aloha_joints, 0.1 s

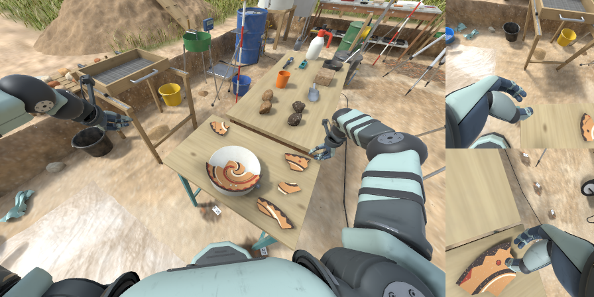R joints 102 47 38 49 61 -30 24, 513 -506 884, 17 52 -84, -24 -80 -55, 30, tips 13 18 104, 20 60 105, 5 61 105, -9 34 55. L joints 143 49 40 97 53 -11 52, 584 301 1118, 47 -63 -62, -26 -77 59, 22, tips 12 -22 104, 20 -56 105, 5 -56 105, -9 -34 55. Torso joints 765. Base. Head -6 52. Camera 130 -9 1492, 61 -6 -79, -10 -99 0
[2.500, 0.855, 0.693, 1.697, 0.922, -0.196, 0.909, 0.27, 0.012, -0.022, 0.104, 0.020, -0.056, 0.105, 0.005, -0.056, 0.105, -0.009, -0.034, 0.055, 1.787, 0.814, 0.659, 0.852, 1.070, -0.524, 0.415, 0.38, 0.013, 0.018, 0.104, 0.020, 0.060, 0.105, 0.005, 0.061, 0.105, -0.009, 0.034, 0.055, 0.765, 0.000, 0.000, 0.000, -0.103, 0.906]

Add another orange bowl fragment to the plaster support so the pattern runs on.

[2.503, 0.862, 0.693, 1.707, 0.919, -0.186, 0.910, 0.27, 0.012, -0.022, 0.104, 0.020, -0.056, 0.105, 0.005, -0.056, 0.105, -0.009, -0.034, 0.056, 1.736, 0.826, 0.694, 0.817, 1.053, -0.538, 0.496, 0.39, 0.013, 0.017, 0.104, 0.020, 0.061, 0.105, 0.005, 0.062, 0.105, -0.009, 0.034, 0.055, 0.766, 0.000, 0.000, 0.000, -0.101, 0.904]
